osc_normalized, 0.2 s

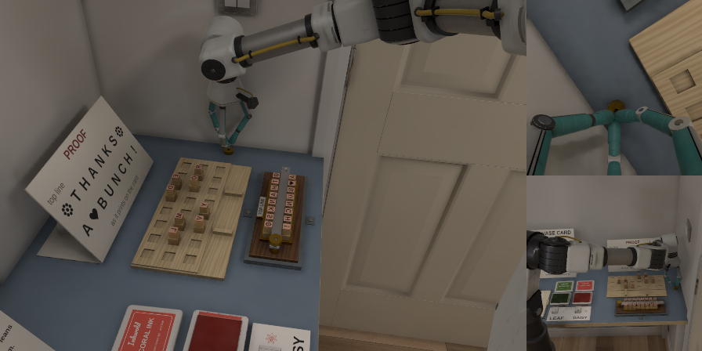R 647 -499 37, 7 -16 -98, 63 77 -8, 1, tips 0 -7 199, 6 4 200, -6 4 200. Base. Camera 138 265 691, 36 -68 -64, -86 -50 5

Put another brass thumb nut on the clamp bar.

[0.003, -0.006, -0.037, 0.000, 0.000, 0.000, 1.00, 0.000, 0.000, 0.000, 0.000, 0.000, 0.000, 0.000, 0.000, 0.000, 0.000, 0.000, 0.000]
